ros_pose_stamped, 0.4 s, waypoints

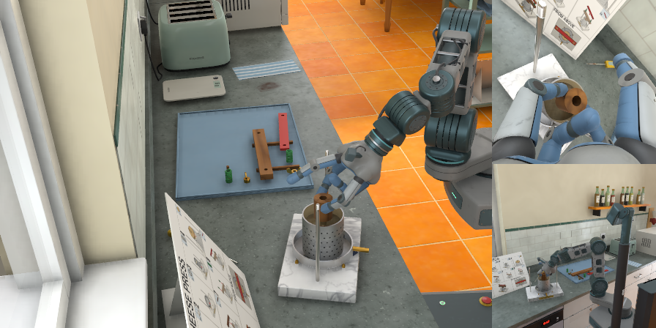R 544 337 1084, 66 11 -74, 10 -99 -6, 36, tips 0 -28 158, 93 0 157, 0 28 159, 23 0 98. Base. Camera 664 1515 1927, 4 -85 -53, -100 -1 -6
pose: {position: {x: 0.5443, y: 0.3372, z: 1.0836}, orientation: {x: -0.933, y: -0.035, z: -0.356, w: 0.043}}
gripper: {position: 0.0362}
thumb: {thumb_x: 0.0000, thumb_y: -0.0277, thumb_z: 0.1581}
index: {index_x: 0.0934, index_y: 0.0000, index_z: 0.1572}
middle: {middle_x: 0.0000, middle_y: 0.0275, middle_z: 0.1589}
ring: {ring_x: 0.0234, ring_y: 0.0000, ring_z: 0.0980}
base: {forward: 0.0000, left: 0.0000, turn_left: 0.000}

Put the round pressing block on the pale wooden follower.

pose: {position: {x: 0.5441, y: 0.3371, z: 1.0656}, orientation: {x: -0.933, y: -0.034, z: -0.356, w: 0.047}}
gripper: {position: 0.0217}
thumb: {thumb_x: 0.0000, thumb_y: -0.0173, thumb_z: 0.1540}
index: {index_x: 0.0935, index_y: 0.0000, index_z: 0.1572}
middle: {middle_x: 0.0000, middle_y: 0.0117, middle_z: 0.1524}
ring: {ring_x: 0.0233, ring_y: 0.0000, ring_z: 0.0984}
